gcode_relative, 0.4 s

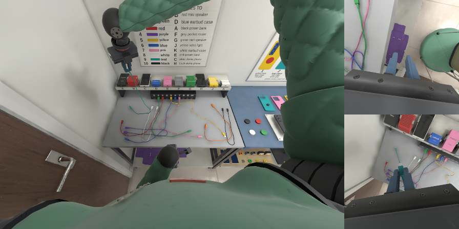R 696 120 1192, 25 12 -96, 44 -90 0, 12. L 335 -61 845, 28 -18 -94, -95 10 -30, 21. Base. Head -9 54. Camera 131 -12 1550, 57 -9 -82, -16 -99 0

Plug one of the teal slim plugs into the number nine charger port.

T1 G91 G1 X0.6 Y0.7 Z0.1 A0.0 B0.0 C0.0 S0.0
